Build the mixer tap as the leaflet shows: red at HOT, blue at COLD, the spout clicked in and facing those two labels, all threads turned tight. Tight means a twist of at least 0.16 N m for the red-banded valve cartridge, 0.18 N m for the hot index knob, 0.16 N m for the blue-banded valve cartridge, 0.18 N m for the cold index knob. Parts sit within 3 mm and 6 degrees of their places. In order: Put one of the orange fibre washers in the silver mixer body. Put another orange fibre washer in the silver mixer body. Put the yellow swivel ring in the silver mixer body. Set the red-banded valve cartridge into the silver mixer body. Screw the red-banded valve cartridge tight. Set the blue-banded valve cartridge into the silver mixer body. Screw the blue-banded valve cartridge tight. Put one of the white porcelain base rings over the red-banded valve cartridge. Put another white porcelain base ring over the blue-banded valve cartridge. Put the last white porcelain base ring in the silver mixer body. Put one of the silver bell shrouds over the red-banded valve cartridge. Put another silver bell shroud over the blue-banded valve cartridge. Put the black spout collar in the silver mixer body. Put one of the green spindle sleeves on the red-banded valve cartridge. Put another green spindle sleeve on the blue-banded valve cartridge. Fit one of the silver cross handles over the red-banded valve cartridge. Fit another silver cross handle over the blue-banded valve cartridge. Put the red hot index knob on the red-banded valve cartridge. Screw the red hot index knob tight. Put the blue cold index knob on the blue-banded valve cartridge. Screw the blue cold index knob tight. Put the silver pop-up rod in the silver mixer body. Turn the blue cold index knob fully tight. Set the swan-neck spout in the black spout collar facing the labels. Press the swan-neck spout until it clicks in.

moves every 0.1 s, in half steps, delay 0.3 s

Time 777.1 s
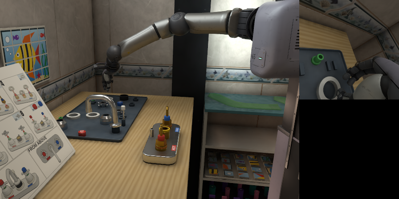C517 R453577566500600500459500591021t513527602i519561605m505560604r491535550e533502541

hold
R501498496
hold
R499496504t500494500i500506500m500505500
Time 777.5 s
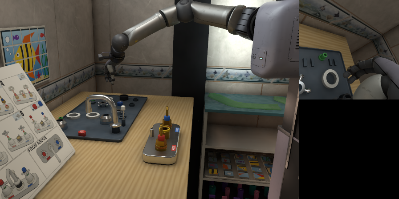C517 R459567555500600501454499589038t513514604i520564605m505565605r492533555e538492546

R490492524500502500500t500488500i500512500m500511500
R479494549500506500500
R467512573500510500500
R462538580500512500500t500498500
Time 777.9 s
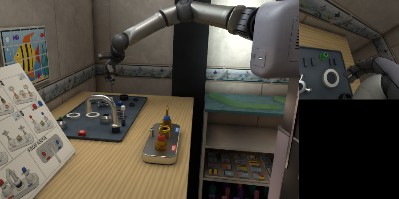C517 R459567555500600500454500589044t513511605i520568605m505568605r492534555e538492546

R469564565500512502500
R481576540500510502500
R493572518
R499556506
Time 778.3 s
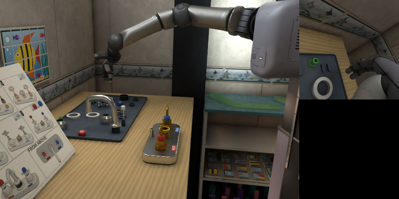C517 R453569566501600500459500591061t512503605i520576605m505576605r492534555e535496543

R502532500
R502514500
hold
hold
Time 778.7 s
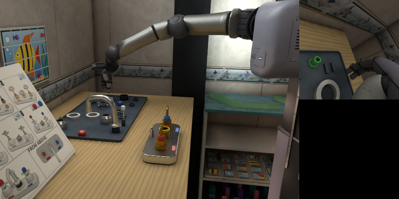C517 R452581569500600500462500593061t512503605i520576605m505576605r492534555e531507537

hold
R504516499
R506532499500502500500
R506544499
R506540499
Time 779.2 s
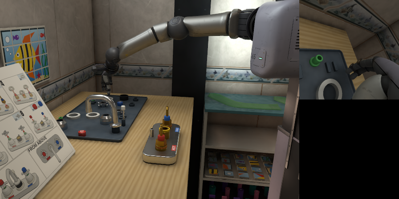C517 R452582569500600500462500593061t512503605i520576605m505576605r492534555e530509537

R504532499
R504522497
R502516500
R502510498t500504500i500494500m500496500
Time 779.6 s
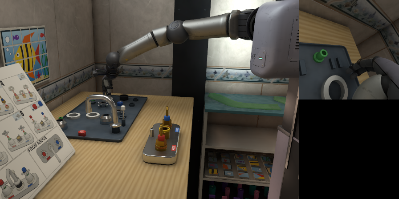C517 R452588570500600500463500593061t512503605i520576605m505576605r492534555e530513534

Rt500511500i500488500m500489500
Rt500505500i500497500m500498500
Rt501511499i499495500m500495499r500500498
Rt501517498i499493500m500493499
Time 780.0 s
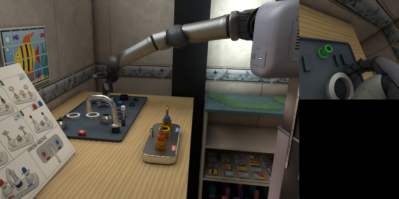C517 R452591570500600500463500593059t512503605i520575605m505575605r492534555e529517532

Ri499491499r500500497
Rt501517498i499489499m500490498
Rr500500498
Rr500500498
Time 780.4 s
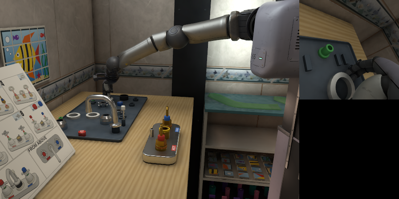C517 R452591570500600500463500593047t513510604i520570605m505570605r492534554e529517532

Rr500500498
hold
R502494500t500518497r500501498
R502488500
R502482500
R502474498r500501498
R504476497
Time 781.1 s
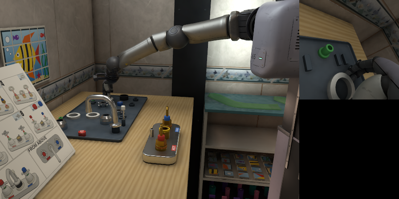C517 R452591570500600500463500593047t513510605i520569605m505569605r492534550e529517532

R504482497
hold
hold
hold
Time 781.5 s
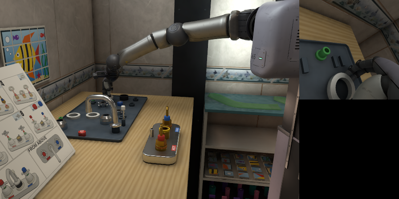C517 R452589570500600500463500593047t512510604i520569605m505569605r492535547e530514534

R501470496500498500500
R504440491500496500500
R513406471500490500500
R527392448500486500500
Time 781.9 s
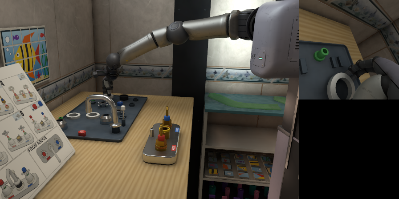C517 R452588570500600500463500593047t512510604i520569605m505569605r492535547e530513535

R538394418500482500500
R548408396500482500500
R555428378500480500500
R559444367500480500500
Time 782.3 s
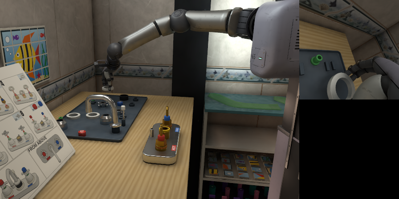C517 R454575565500600500458500591047t512510604i520569605m505569605r492535547e533502541

R562458362500480500500
R562468360500480498500
R561476358500480498500e505474495
R561482358500480498500
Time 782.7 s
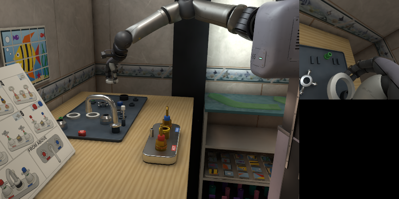C517 R462563547499600500449500586047t512510604i520569605m505569605r492535547e540489547

R563486358500480500500
R563490358500480500500t502518498m500491499r500501500
R563492358500480500500
R563496358500482498500
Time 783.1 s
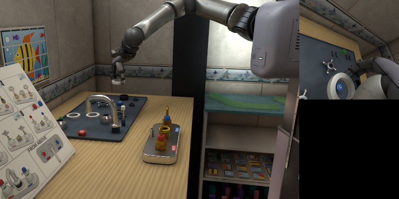C517 R471560525500600500440500580047t512510604i520569605m505569605r492535547e542483547

R561498358500482498500
R561498358500482498500
R561498358498480500500e461492424
R563498358500480500500
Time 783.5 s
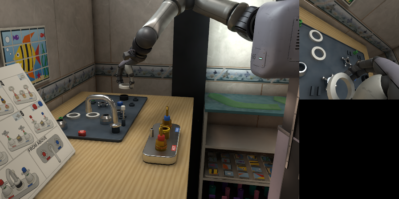C517 R481559503500600500432499573047t513509605i520568605m505569605r492536547e538480541

R563500358500480500500
R563500358500480500500
R563500358500480500500
R563500358500480498500
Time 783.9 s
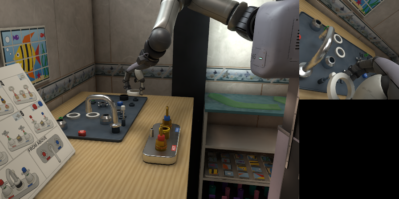C517 R490559481500600500424500565047t513509605i520568605m505569605r492536547e532477529

R563502358500480498500
R562502360498480498500
R558504371498482500500e495518395
R551506389498484500500
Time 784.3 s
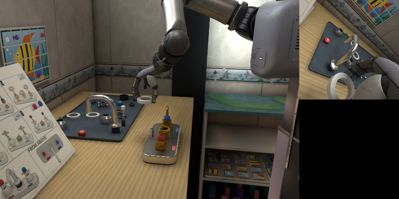C517 R500559459500600501418499557047t513509605i520568605m505569605r492536547e527476512

R536516420
R521524451500494500500
R510522478
hold
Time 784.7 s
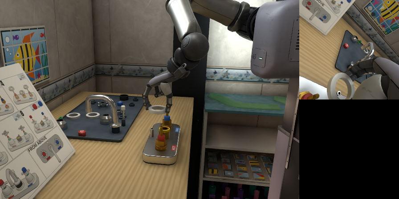C517 R508560439500600500413500549047t513509605i520568605m505569605r492536547e526479495

hold
hold
hold
hold
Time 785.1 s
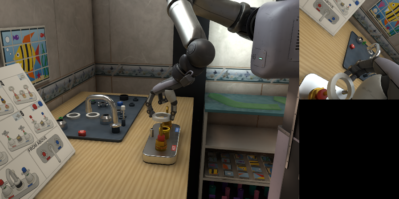C517 R510563435500600500412500547047t513509605i520568605m505569605r492536547e526481488

hold
R500500502
Rt500518497i500491499
hold
R500500500
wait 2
R502518498
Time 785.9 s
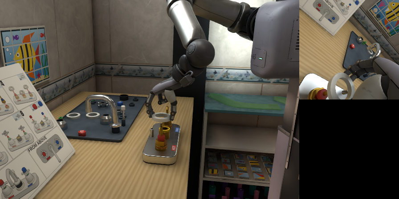C517 R510563435500600500412500547047t512510604i521568605m505569605r492536547e526481489

R503536495502500500500
R503554495
R503558495
R502560498
R502560500
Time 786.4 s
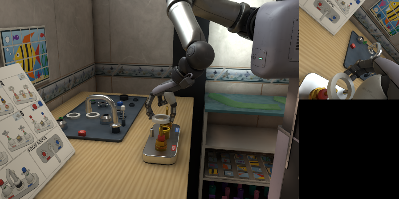C517 R510565435500600500412500547047t512510604i521568605m505569605r492536547e525483488

R502552500
R502544500
R502532500
R502524500t502518498
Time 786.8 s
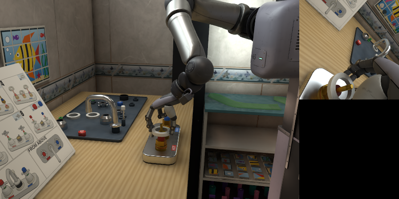C517 R510575434500600501412500547047t512510604i521568605m505569605r492536547e525488485

R500514500
R498510500
R498504498
R501502496
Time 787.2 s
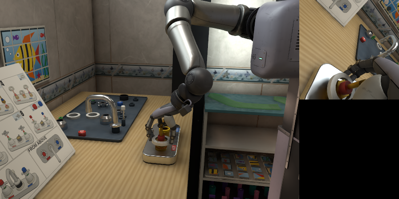C517 R510581434500600501412500547047t512510604i521568605m505569605r492536547e524492483

R506500497
hold
R504500501
R503500504
